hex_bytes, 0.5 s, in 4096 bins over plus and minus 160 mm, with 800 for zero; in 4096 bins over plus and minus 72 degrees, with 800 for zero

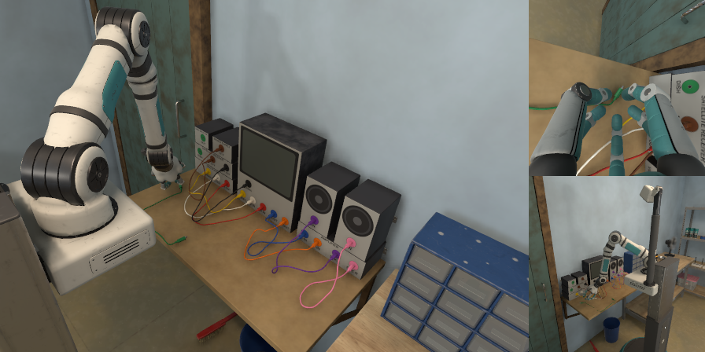R -313 762 1116, -6 77 64, 100 1 8, 36, tips 0 -26 146, 24 -8 146, 15 21 146, -15 21 147, -25 -8 146. Base. Camera 853, 4 55 83, 100 -7 0

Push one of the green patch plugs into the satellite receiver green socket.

8958D4A9282788D99FC59800800800800800800800800800800800800800800800800800800
